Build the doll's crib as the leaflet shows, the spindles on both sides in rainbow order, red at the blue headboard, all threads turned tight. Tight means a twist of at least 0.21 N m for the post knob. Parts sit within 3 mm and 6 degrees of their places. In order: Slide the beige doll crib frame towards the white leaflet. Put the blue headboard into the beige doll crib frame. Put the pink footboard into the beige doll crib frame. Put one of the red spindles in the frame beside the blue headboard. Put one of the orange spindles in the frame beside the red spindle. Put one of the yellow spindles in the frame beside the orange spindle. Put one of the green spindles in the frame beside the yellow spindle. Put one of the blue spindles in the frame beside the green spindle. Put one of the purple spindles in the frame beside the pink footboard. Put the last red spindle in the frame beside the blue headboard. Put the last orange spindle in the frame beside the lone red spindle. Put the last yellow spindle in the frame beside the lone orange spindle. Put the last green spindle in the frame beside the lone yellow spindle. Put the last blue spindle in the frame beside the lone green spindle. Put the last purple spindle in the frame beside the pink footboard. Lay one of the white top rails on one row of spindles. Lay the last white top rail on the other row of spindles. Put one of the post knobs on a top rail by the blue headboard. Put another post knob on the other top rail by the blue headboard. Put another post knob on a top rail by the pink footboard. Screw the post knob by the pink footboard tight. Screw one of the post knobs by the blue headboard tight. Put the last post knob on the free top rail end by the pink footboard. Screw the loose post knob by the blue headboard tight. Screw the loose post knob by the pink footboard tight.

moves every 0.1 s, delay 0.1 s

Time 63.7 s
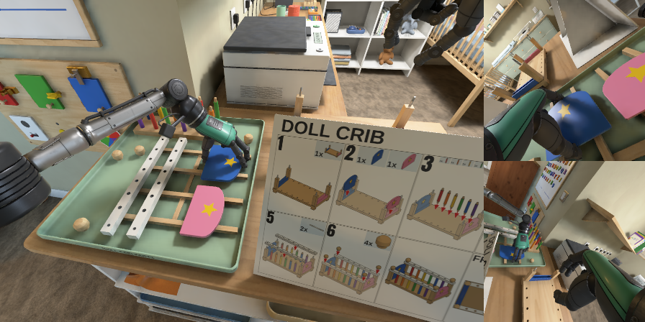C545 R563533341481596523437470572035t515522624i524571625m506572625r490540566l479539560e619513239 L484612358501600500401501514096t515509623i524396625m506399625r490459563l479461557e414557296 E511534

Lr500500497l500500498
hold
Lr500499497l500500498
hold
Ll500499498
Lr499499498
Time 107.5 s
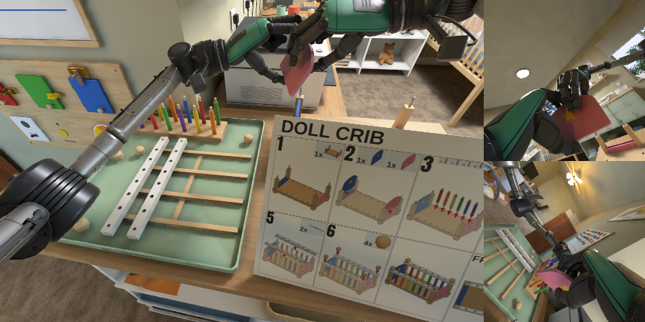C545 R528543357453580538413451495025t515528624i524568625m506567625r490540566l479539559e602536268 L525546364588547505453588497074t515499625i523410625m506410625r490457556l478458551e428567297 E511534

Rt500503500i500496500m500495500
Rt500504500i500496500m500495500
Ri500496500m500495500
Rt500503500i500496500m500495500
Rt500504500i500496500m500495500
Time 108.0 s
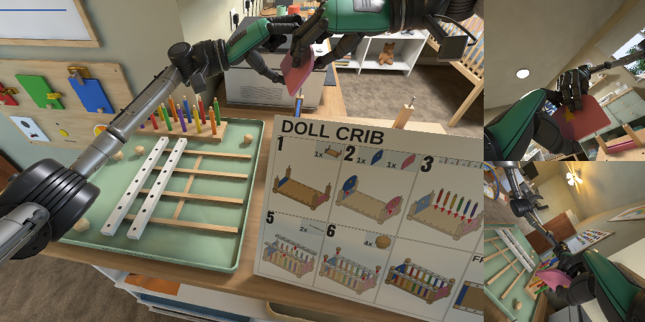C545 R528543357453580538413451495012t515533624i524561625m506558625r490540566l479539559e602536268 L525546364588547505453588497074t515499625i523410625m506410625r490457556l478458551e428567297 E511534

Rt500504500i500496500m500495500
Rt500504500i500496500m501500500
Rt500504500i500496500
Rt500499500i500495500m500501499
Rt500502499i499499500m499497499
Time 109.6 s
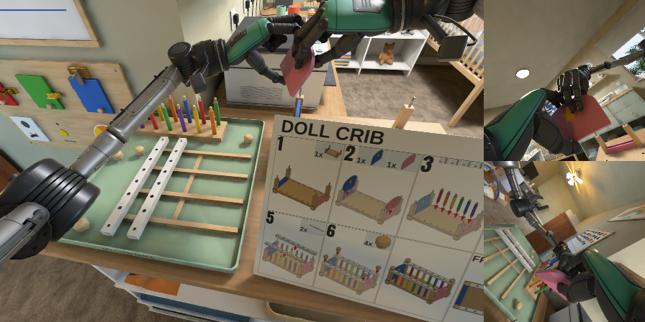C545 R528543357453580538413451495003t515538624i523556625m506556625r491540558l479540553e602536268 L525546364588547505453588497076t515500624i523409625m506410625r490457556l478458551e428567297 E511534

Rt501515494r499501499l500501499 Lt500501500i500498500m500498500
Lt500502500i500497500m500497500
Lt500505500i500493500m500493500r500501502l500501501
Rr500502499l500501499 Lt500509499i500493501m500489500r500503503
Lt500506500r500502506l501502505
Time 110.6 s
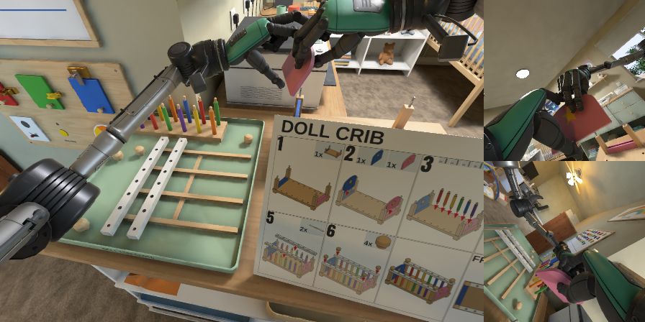C545 R528543356453580537413451495003t515538624i523556625m506555625r490543556l478542551e602536268 L525546364588547505453588497096t515509624i523399626m506397625r490460563l478461558e427567297 E511534

L464482499r500500502
L455481500r500500502e472491494
R502499499500501499500 L456486501e475492494
R520503501499504498500e509496493 L463492503e482494495
R540507504499507497500t500515495e514496487 L471497504e488497496
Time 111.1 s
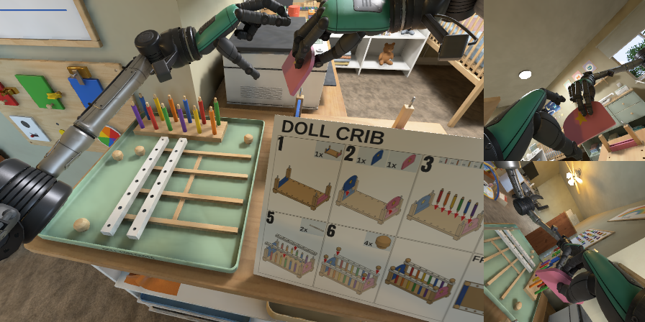C545 R530544357455581538412453497003t515538624i523556625m506555625r490543556l478542551e603535267 L506539364588547505453588497096t515509624i523399626m506397625r490460566l478461559e416564294 E511534

R553510505498508497500e516498484 L481500504
R554510504498508496500e514500485 L488500503
R553510504498509496500e513499486 L494499501
R551510504498509496500e511499488 L497499500
R550510504498508496500e508500491
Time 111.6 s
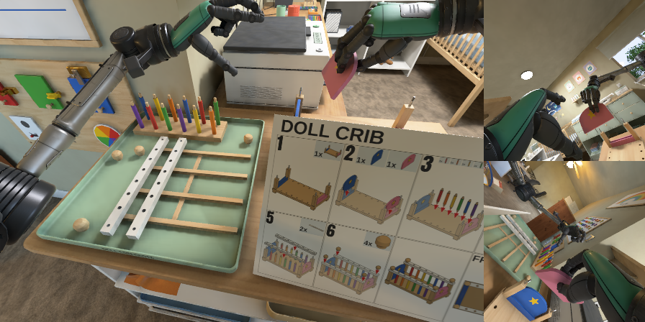C545 R555548359465584541410457510003t515538624i523556625m506555625r490543556l478542551e610535260 L499538365588547505453588497096t515509624i523399626m506397625r490460566l478461559e414563294 E511534

R547509504498507496500e506498492
R540507504498507497500
R532505503498506498500
R521503501499504498500
R514503501
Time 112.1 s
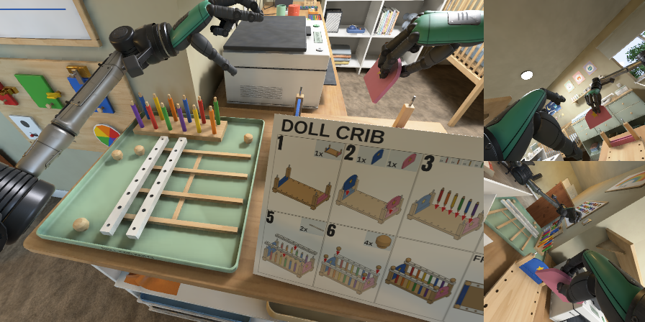C545 R576553361474587542410462523003t515538624i523556625m506555625r490543556l478542551e612534257 L499538365588547505453588497096t515509624i523399626m506397625r490460566l478461559e414563294 E511534

R506501501500501499500
R502500500
hold
hold
hold
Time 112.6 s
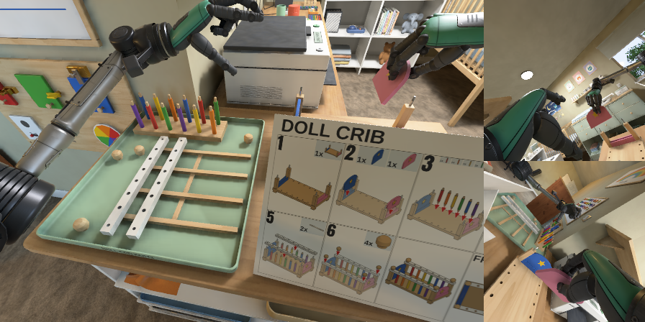C545 R578553361475587542410463524003t515538624i523556625m506555625r490543556l478542551e612534257 L499538365588547505453588497096t515509624i523399626m506397625r490460566l478461559e414563294 E511534

R500499500 B500496500
B500485500
B501470500
B502456500
Rt499515495i499493498 B502448499
B501447499
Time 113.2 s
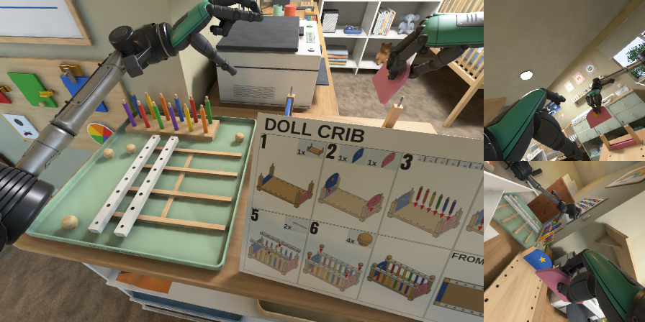C545 R578553361476587542410464524003t515538624i523556625m506556625r490543556l478542551e616534256 L499538365588547505453588497096t515509624i523399626m506397625r490460566l478461559e417563293 E511534

B501454500
B501465501
B501481500
hold
hold
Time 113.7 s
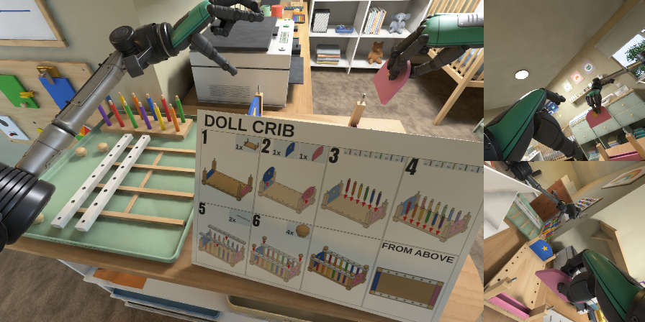C545 R578553361475587542410463523003t514538624i523556625m506556625r490543556l478542551e611534257 L499538365588547505453588497096t515509624i523399626m506397625r490460566l478461559e413563294 E511534

hold
Rm500491495
hold
hold
hold
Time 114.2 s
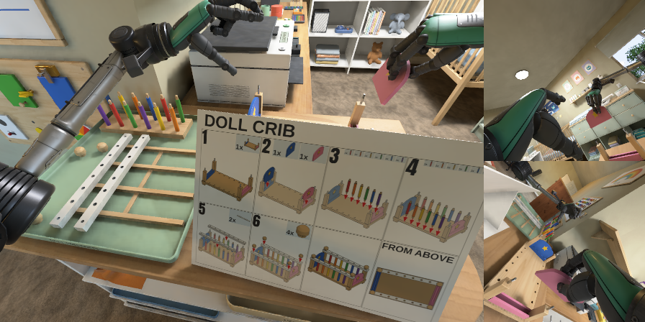C545 R578553361475587542410463524003t514537624i523556625m506555625r490543556l478542551e612534257 L499538365588547505453588497096t515509624i523399626m506397625r490460566l478461559e414563294 E511534

hold
hold
hold
R500508501
R499516502
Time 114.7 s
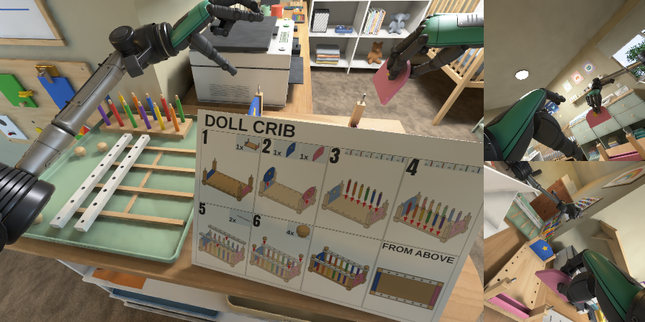C545 R578554361475587542410463524003t514537624i523556625m506555625r490543556l478542551e612535257 L499538365588547505453588497096t515509624i523399626m506397625r490460566l478461559e414563294 E511534

R499521501
R500519500500500501500
R500514499
R500508500
R500503500
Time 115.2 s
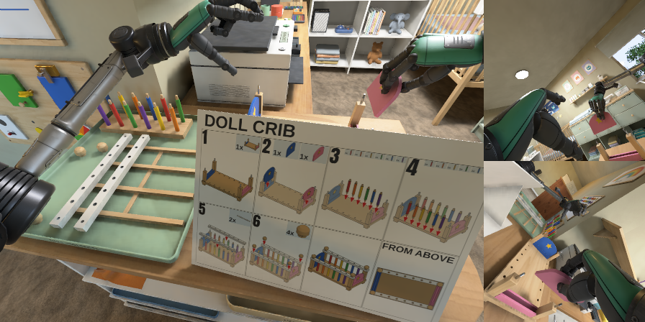C545 R577562362474587542410462523003t514537624i523556625m506555625r490543556l478542551e612539257 L499538365588547505453588497096t515509624i523399626m506397625r490460566l478461559e414563294 E511534

R500502500
hold
hold
R500500499
hold
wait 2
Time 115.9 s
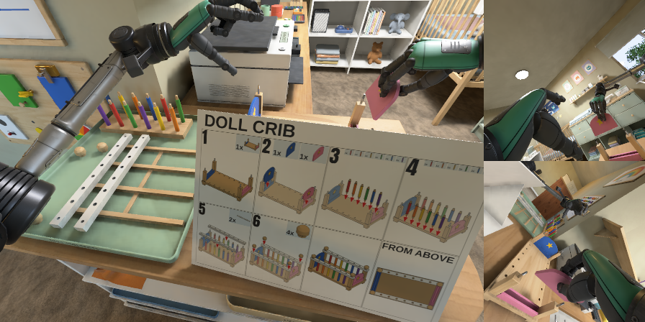C545 R578563362475587542410462524003t514537624i523556625m506555625r490543556l478542551e612539257 L499538365588547505453588497096t515509624i523399626m506397625r490460566l478461559e414563294 E511534

R500503500497499500500
R501507500494498501500
R500512500495498501500
R500515500
R499515500
R500512500
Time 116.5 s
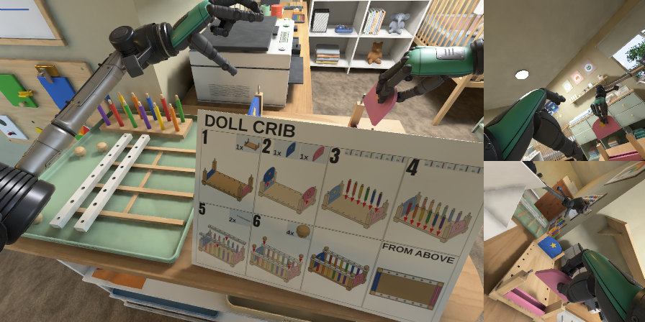C545 R578568362473589536410463524003t514537624i523556625m506555625r490543556l478542551e610541259 L499538365588547505453588497096t515509624i523399626m506397625r490460566l478461559e414563293 E511534

R500509499
R500507500t501515494
R500504501
R501502503
R501501504
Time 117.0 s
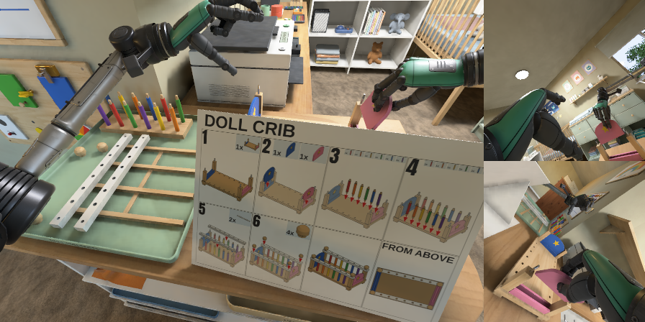C545 R578573362473589536410463524003t515537624i523556625m506555625r490543556l478542551e609542260 L499538365588547505453588497096t515509624i523399626m506397625r490460566l478461559e414563294 E511534

R501501504
R500503503e497497504
R501505501
R500508498503501499500
R498511496505502499500
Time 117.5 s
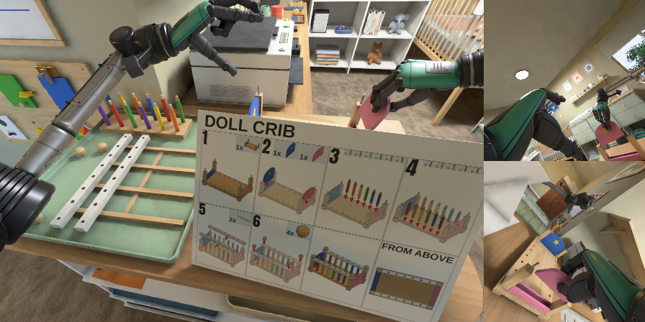C545 R578575363473589537410463524003t515538624i523556625m506555625r490543556l478542551e609543260 L499539365588547505453588497096t515509624i523399626m506397625r490460566l478461559e414563294 E511534

R498510495506502499500
R498508495506502499500
R498505496504502499500
hold
hold
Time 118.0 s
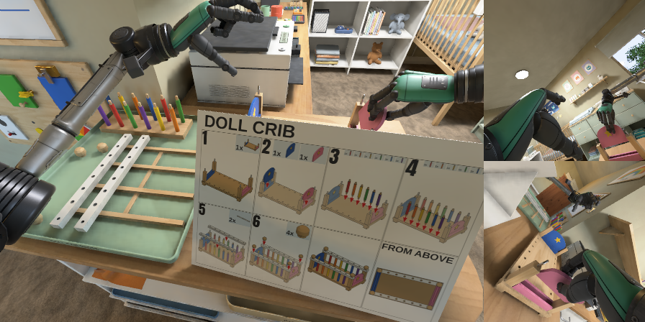C545 R577578362476586545410463524003t515537624i523556625m506555625r490543556l478542551e613545254 L499539365588547505453588497096t515509624i523399626m506397625r490460566l478461559e414563294 E511534

R500500499
hold
hold
Rt500514495
R500505499500499500500
R501515499501497500500
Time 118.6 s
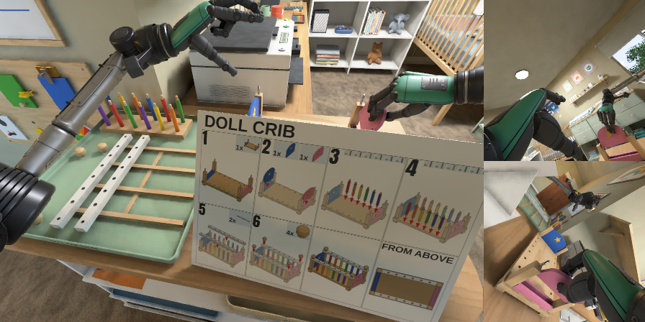C545 R577578362476586545410463524003t515537624i523556625m506555625r490543556l478542551e613545254 L499539365588547505453588497096t515509624i523399626m506397625r490460566l478461559e414563294 E511534

R501521499
R500520499500498500500
R500515499
R499511499
R499507499
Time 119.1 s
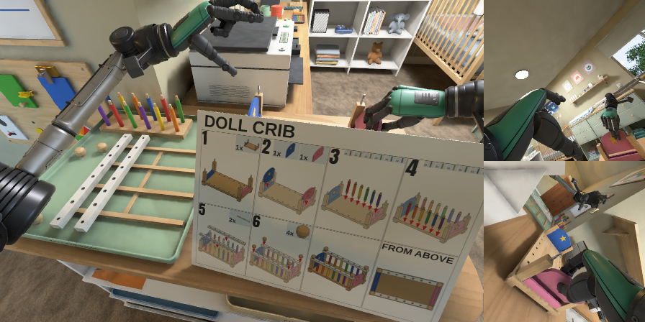C545 R578587361475586544410463521003t515537624i523556625m506555625r490543556l478542551e611550255 L499539365588547505453588497096t515509624i523399626m506397625r490460566l478461559e414563293 E511534

R500504499
R501502499
R503500498
R502500498
R500500499
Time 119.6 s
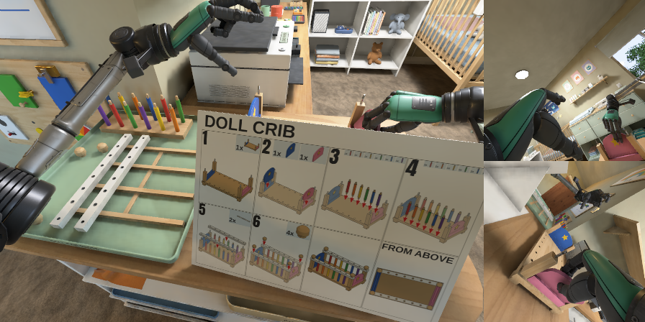C545 R578589361475586544410463521003t515537624i523556625m506555625r490543556l478542551e612550255 L499539365588547505453588497096t515509624i523399626m506397625r490460566l478461559e414563293 E511534

R498501500
R500501499
hold
R499502499
R498502500
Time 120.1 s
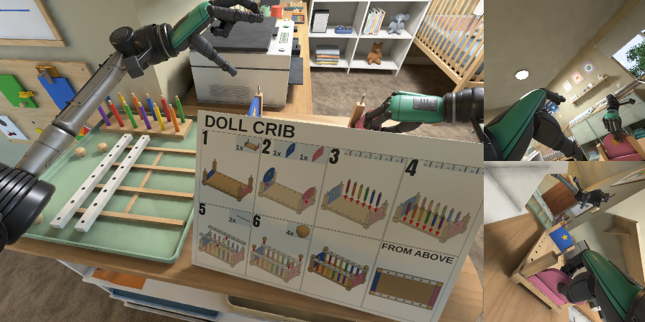C545 R578589361475586545410463521003t514537624i523556625m506555625r490543556l478542551e611550255 L499539365588547505453588497096t515509624i523399626m506397625r490460566l478461559e414563294 E511534

R500502499
R500503499499500497500
R497502500498500493500e501490502
R492501501497500488500
R490498502496500484500
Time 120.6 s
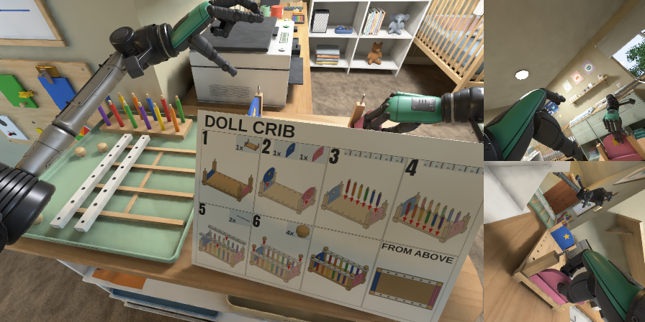C545 R578590361480588543408468521003t514537624i523556625m506555624r490543556l478542551e611547256 L499539365588547505453588497096t515509624i523399626m506397625r490460566l478461559e414563293 E511534

R488499502496500483500
R488501502496500484500
R491502502496500487500
R493503501497500491500
R496502500499500494500
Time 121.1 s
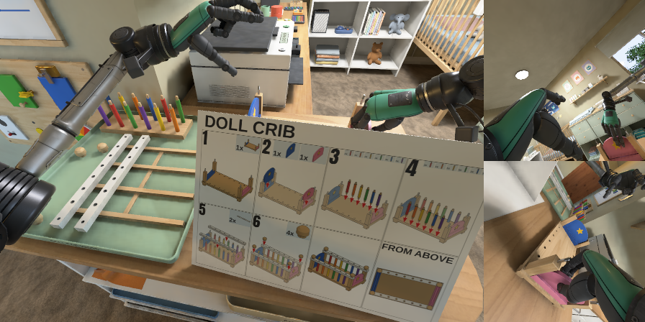C545 R574591362503593537403494522003t514537624i523556625m506555624r490543556l478542551e609541261 L499539365588547505453588497096t515509624i523399626m506397625r490460566l478461559e414563294 E511534

hold
R499500499
hold
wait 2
R500502500
R500504500
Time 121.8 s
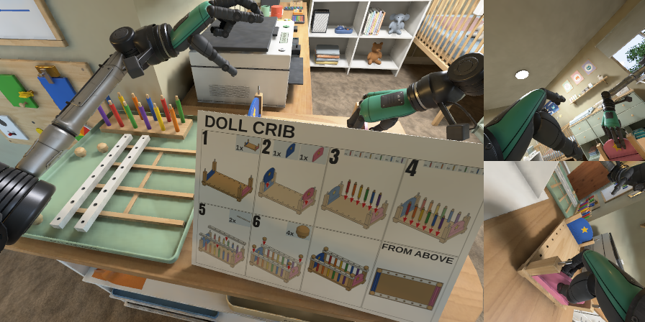C545 R573592363507593537403498523003t514537624i523556625m506555624r490543556l478542551e609541261 L499539365588547505453588497096t515509624i523399626m506397625r490460566l478461559e414563294 E511534

R500505499
R500504499
hold
hold
R500501499
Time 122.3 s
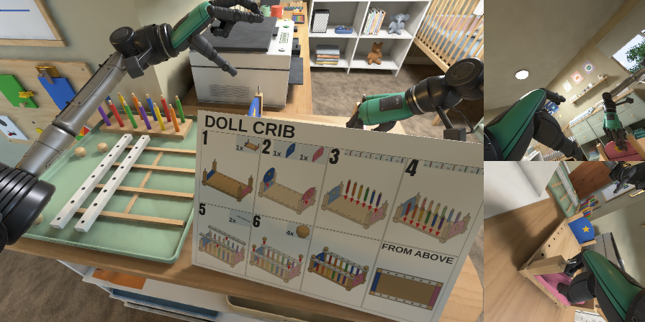C545 R573594363506593537403498523003t514537624i523555625m506555624r490543556l478542551e609542261 L499539365588547505453588497096t515509624i523399626m506397625r490460566l478461559e414563294 E511534

R500502500
hold
hold
Rt502514495i499493497m499492497
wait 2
Lm500501500
Li498497499m499515499
Lt500502500i495496499m499540486
Lt500502499i493496498m500552464
Lt500502499m501539454
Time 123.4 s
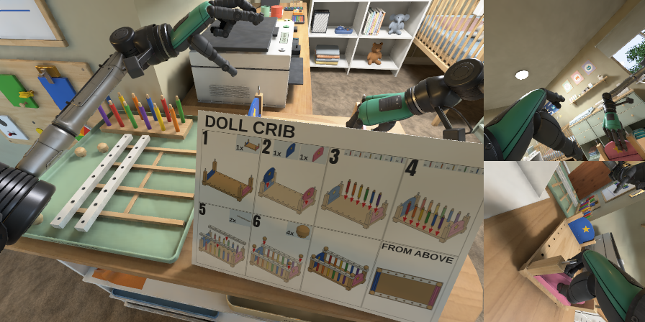C545 R573594363506593537403498523003t514537624i524555625m506555625r490543556l478542551e608542261 L499539365588547505453588497083t515511623i520397625m505429617r490460566l478461559e414563294 E511534

Li497498499m502517467
Lm501504485
hold
Lm500500498
hold
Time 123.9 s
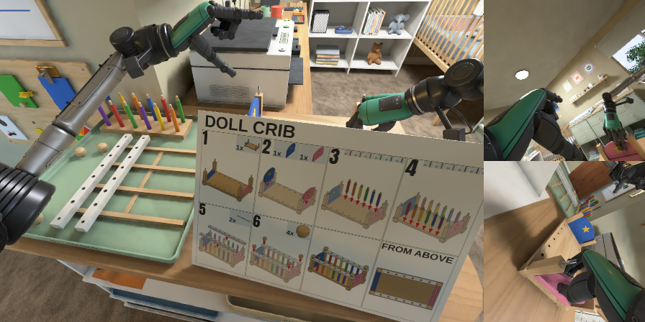C545 R573594363506593537403498523003t514537624i524555625m506555624r490543556l478542551e608542261 L499539365588547505453588497071t515512623i515395624m506457574r490460566l478461559e414563294 E511534

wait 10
Rt503515495m500493496
hold
hold
hold
hold
R500501499t501508497i499496498m500496498 L486502499497495501500t500489502i500505502
Rt500501500i500499500m500499500 L471505497494490501500t500484501i500510501e474510480
Rt500499500i500501500m500501500 L458507496491486502500t500484497i500512501e463509471
Rt500499500i500502500m500502500 L455508496490484502500t500488490i500512495e459502467
Rt500499500i500502500m500502500 L453507496490483503500t501488483i500512488
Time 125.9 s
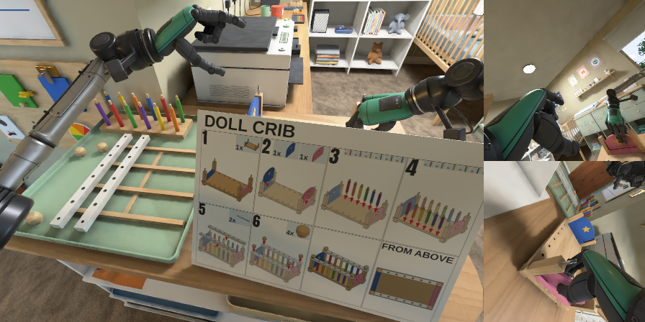C545 R573594362507593537403498523007t514535624i524557625m506556625r490543556l478542551e609542261 L488541364586550513453586482047t515494622i515408625m506457574r490460566l478461559e401565283 E511534

R500495500t500498500i500503500m500503500 L453508495490483503500t501491486i501512483
R500476500t501492500i500508500m500508500r500499502l500499501e501487501 L453508495490484502500t501489492i501510488
R499456500t501488500i500512500m500513500r500498506l501498505e501479501 L452508495490484502500t500490498i501510495e468485463
R491448502499501502500i500510500r500499504l500499504e498477503 L452508495490483502500t499499500i499500499e473484464
R480455503497502503500l501499506 L453508495490483503500t499497499i500503498m500500498r500499499l501499499e476481464
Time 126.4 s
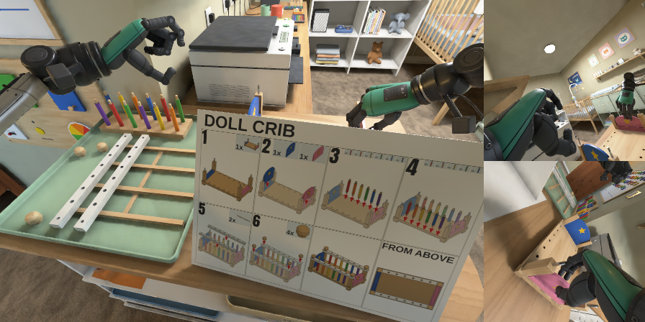C545 R573583362506593537403498523027t515526624i524567625m506568625r490541560l479540554e609536261 L464545363577557528459579454021t517478607i517427608m506457574r490460566l478461559e383558264 E511534

R465470505496504506500i500502500r500498504 L454508496490484503500t500500499i500504500m499500500r500500501l501500500e480481467
R453484507495505507500l501499504 L455508496490485503500t501498500m500500501r500500501e486488470
R446494508494506509500l500500502 L455509496490484502500i500501500e491497473
R444492509495506509500r500500502 L453508496490483502500t501496499i501503498m500500499r500500499l500500499e493500473
R444493508495506509500 L452509496490483503500t500501500i500501500m499500500r500500499l500499500e495502475
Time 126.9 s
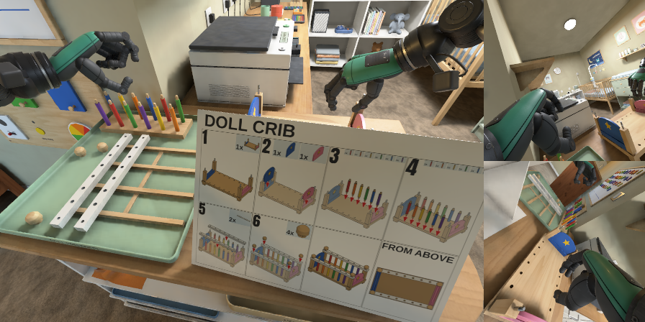C545 R549571366497596528406487532034t515522624i524571625m506571625r490539565l479539560e601532269 L439550361564567538474566429017t517476606i517430607m506457574r490460566l479461559e376553249 E511534

R443492508495506509500r500501501 L452507496490483503500t499500500i500502500m499500500
R444492509495507510500 L452508496489483503500t500497499i501505499m500500498r500500498l500500499
R444494508495506510500 L452510496489483503500t500499500i500499500m501500500r500500501l500501500
R446493508495506509500 L452509497489483503500r500500501l500500501
R447494508495506508500e470497515 L452509497489483503500i499497501m500500502l500500501
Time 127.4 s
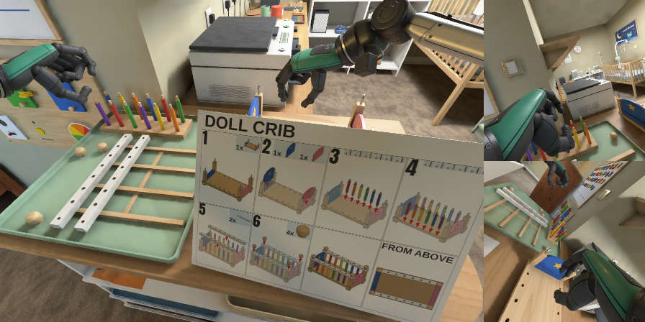C545 R520568370483597520413476543034t515522624i524571625m506571625r490540566l479539560e587532278 L416555360549577542493551414015t517475606i517432607m506457573r490460566l479461559e375555240 E511534

R454494507496505508500e474496511 L452509496489483503500
R463494505497504506500 L452510496489482502500
R475496503498503505500 L453509496489482502500
R484498502499502503500 L454509497489483503500
R492500501 L454508497489483503500
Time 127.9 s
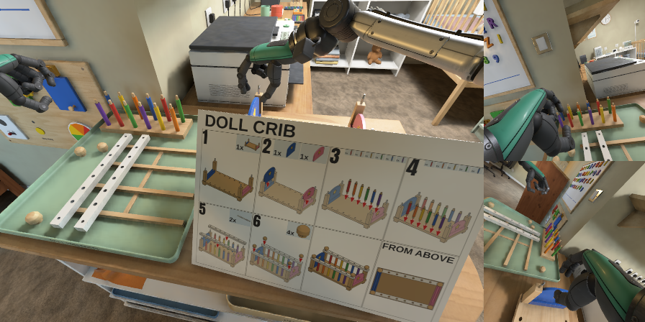C545 R503566372475596515418471550034t515522624i524571625m506571625r490540566l479539560e577531282 L394559358535585540516536408016t517475606i517431608m506457574r490460566l478461560e375555237 E511534

L454509497489483503500
L454509497489483503500e497488504
L454509497489483503500
L455508497489483504500
L454508497490483503500
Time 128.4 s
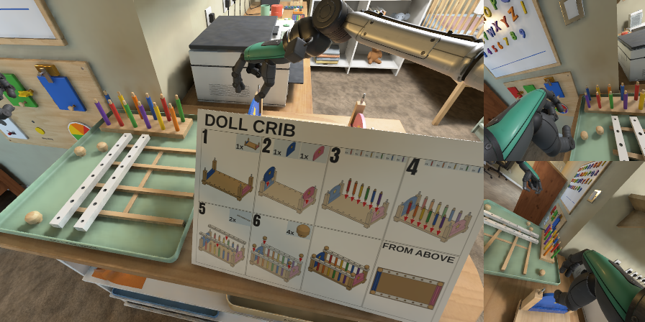C545 R502565372475596516419471550034t515522624i524571625m506571625r490540566l479539560e577531282 L371563357520593531542520411016t517475606i517431608m506457574r490460566l478461560e374549240 E511534

L454509497490483503500
L454509498490483503500
L454509498489483504500
L454509498489483503500
L454509497489483503500
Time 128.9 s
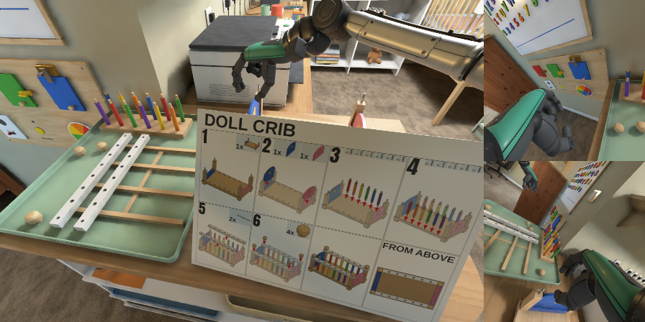C545 R502565372475596516419470550034t515522624i524571625m506571625r490540566l479539560e577531282 L347568356508598518565508425016t517475606i517431608m506457574r490460566l478461560e374541247 E511534

L455509497490483503500
L458508498491485504500
L463506499492487503500
L473504499494490502500
L482502499496493502500
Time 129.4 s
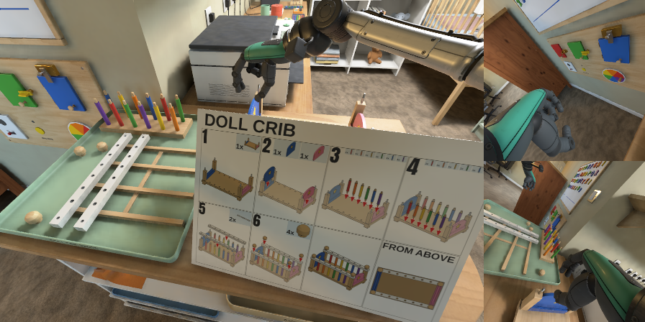C545 R502565372475596516419470550034t515522624i524571625m506571625r490540566l479539560e577531282 L326572354502600503582500443016t517475606i517431608m506457574r490460566l478461560e377529260 E511534

L491501499
L496500499499499501500
hold
R500499500
hold
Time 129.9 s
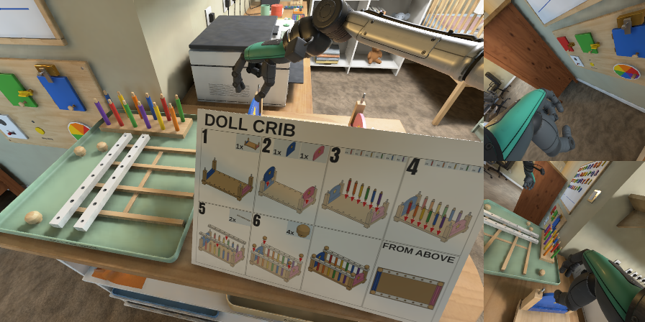C545 R502565372475596516419471550034t515522624i524571625m506571625r490540566l479539560e577531282 L322573354500600500585500447016t517475606i517431608m506457574r490460566l478461560e379528263 E511534

B500500498
B498499489
B495498475
L502498500 B492498461
B490498448
B487497437
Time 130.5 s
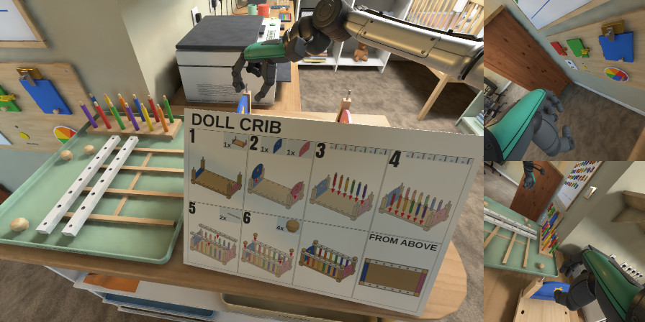C545 R502565372475596515419471550034t515522624i524571625m506571625r490540566l479539560e578531280 L323573354500600500585500447016t517475606i517431608m506457574r490460566l478461560e380528264 E511534

B485496429
B484496423
B484497419
B484497419
B485496422
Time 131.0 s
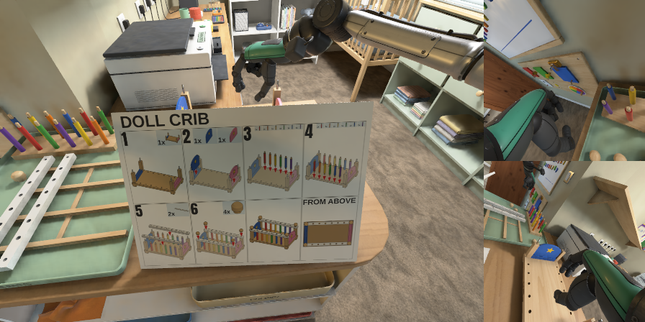C545 R502565372475596516419470550034t515522624i524571625m506571625r490540566l479539560e576531282 L323573354500600500585500447016t517475606i517431608m506457574r490460566l478461560e378528263 E511534

B486496427
B487497435
B489498446
B492498458
B494498472
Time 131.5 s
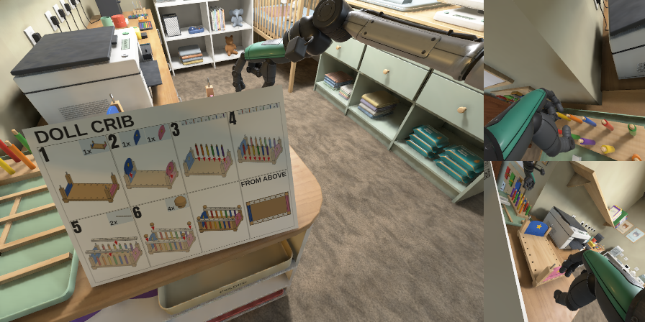C545 R502565372475595516419470550034t515522624i524571625m506571625r490540566l479539560e577531281 L323572354500600500585500447016t517475606i517431608m506457574r490460566l478461560e379528264 E511534

B497499487
hold
hold
hold
hold
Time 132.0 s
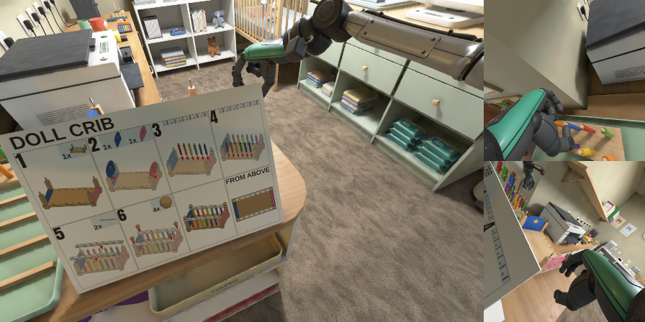C545 R502565372475596516419470550034t515522624i524571625m506571625r490540566l479539560e577531282 L323573354500600500585500447016t517475606i517431608m506457574r490460566l478461560e379528263 E511534

hold
R500487500 L499509499
R499475501 L498520499
R498467502 L498527499500499500500
R498470501 L499525499
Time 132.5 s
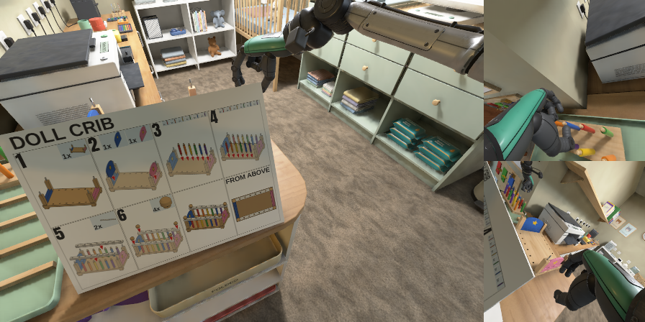C545 R501557372475596516419470550034t515522624i524571625m506571625r490540566l479539560e575528282 L322579354500600500585500447016t517475606i517431608m506457574r490460566l478461560e378529263 E511534

R499477501 L500518500
R500484500 L500511500
R500492500 L500505500
hold
L500500500
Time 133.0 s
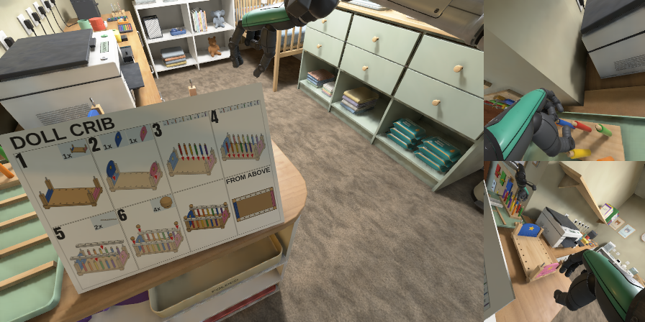C545 R501550373475596516419470550034t515522624i524571625m506571625r490540566l479539560e573525282 L322585354500600500585500448016t517475606i517431608m506457574r490460566l478461560e378530263 E511534

hold
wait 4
R501500500 L501499500
hold
hold
hold
